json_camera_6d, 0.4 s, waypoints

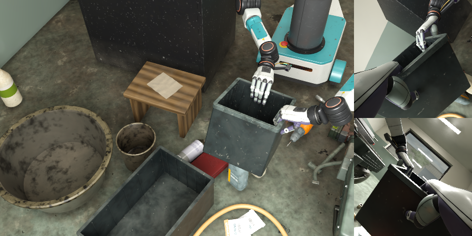R 328 -66 1554, -21 97 10, -18 6 -98, 17, tips 13 31 123, 20 79 123, 3 47 123, -12 64 120, -29 66 108. L 359 38 1419, -35 67 65, 75 62 -23, 1, tips 15 -35 121, 20 -52 120, 4 -50 121, -13 -50 120, -28 -58 108. Camera 1583, -7 -63 -77
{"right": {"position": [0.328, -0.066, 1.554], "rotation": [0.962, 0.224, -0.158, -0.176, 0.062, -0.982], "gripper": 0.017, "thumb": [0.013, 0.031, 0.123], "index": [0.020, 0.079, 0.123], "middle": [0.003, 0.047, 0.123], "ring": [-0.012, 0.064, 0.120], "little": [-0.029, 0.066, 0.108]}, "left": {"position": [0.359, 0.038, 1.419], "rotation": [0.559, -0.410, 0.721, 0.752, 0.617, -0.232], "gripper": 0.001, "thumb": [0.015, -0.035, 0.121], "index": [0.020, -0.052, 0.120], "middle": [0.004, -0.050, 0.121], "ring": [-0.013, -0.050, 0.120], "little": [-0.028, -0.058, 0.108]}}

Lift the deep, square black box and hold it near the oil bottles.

{"right": {"position": [0.327, -0.067, 1.552], "rotation": [0.962, 0.222, -0.160, -0.180, 0.071, -0.981], "gripper": 0.000, "thumb": [0.014, 0.044, 0.117], "index": [0.020, 0.078, 0.123], "middle": [0.004, 0.043, 0.121], "ring": [-0.012, 0.064, 0.120], "little": [-0.029, 0.065, 0.108]}, "left": {"position": [0.360, 0.035, 1.419], "rotation": [0.558, -0.413, 0.720, 0.747, 0.628, -0.218], "gripper": 0.000, "thumb": [0.021, -0.075, 0.096], "index": [0.020, -0.035, 0.112], "middle": [0.005, -0.039, 0.115], "ring": [-0.013, -0.047, 0.118], "little": [-0.029, -0.057, 0.107]}}
